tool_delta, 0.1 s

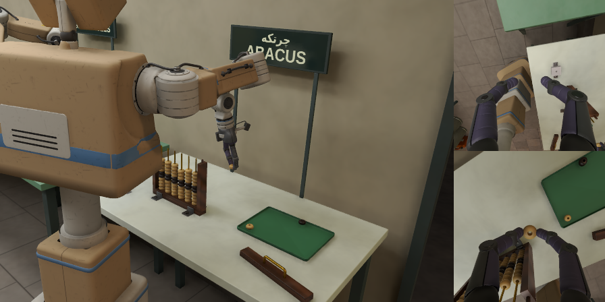R 43 529 1278, 20 98 8, 34 1 -94, 20, tips 0 -18 146, 0 19 147. L -557 427 1376, 0 100 0, 73 0 69, 39, tips 0 28 146, 0 -28 147. Base. Camera 712, 2 35 94, 100 -4 0

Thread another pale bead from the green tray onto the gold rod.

R462476462497500512485t500503499i500494499 L501499501500500500499t500499500i500500500
